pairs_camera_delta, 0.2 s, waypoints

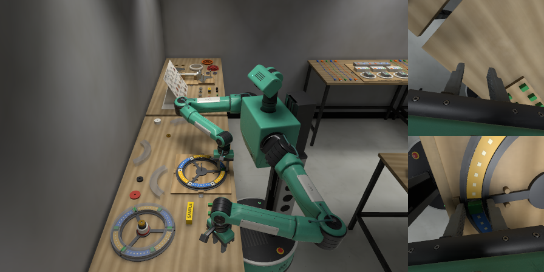R 110 187 1571, 1 82 57, -100 0 1, 37. L 61 433 1074, 0 82 58, -60 -46 65, 39. Base. Camera 1104, -1 -82 -58

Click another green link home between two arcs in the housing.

R: position x=+0 y=-2 z=-3 rotation rx=+0.0 ry=+0.0 rz=+0.1 | L: position x=+0 y=+0 z=+0 | base forward=+0 left=+0 turn_left=+0.0
